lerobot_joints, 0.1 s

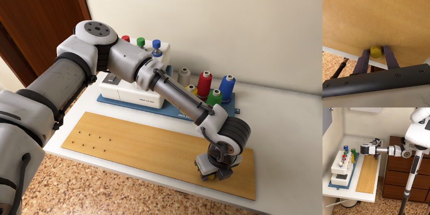R joints -28 89 111 118 -79 -73 -144, 596 -199 25, 0 0 -100, 79 -62 -1, 36. Torso joints 661. Base. Camera 342 -194 588, 54 37 -76, 55 -83 -1
{"j1.pos": -28.3, "j2.pos": 89.3, "j3.pos": 110.6, "j4.pos": 118.2, "j5.pos": -79.5, "j6.pos": -72.6, "j7.pos": -143.6, "grip.pos": 33, "t1.pos": 660.5, "forward.pos": 0.0, "left.pos": 0.0, "turn_left.pos": 0.0}

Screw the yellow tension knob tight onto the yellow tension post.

{"j1.pos": -28.2, "j2.pos": 89.3, "j3.pos": 110.6, "j4.pos": 118.2, "j5.pos": -79.5, "j6.pos": -72.6, "j7.pos": -143.6, "grip.pos": 27, "t1.pos": 660.5, "forward.pos": -0.1, "left.pos": -0.1, "turn_left.pos": 0.0}
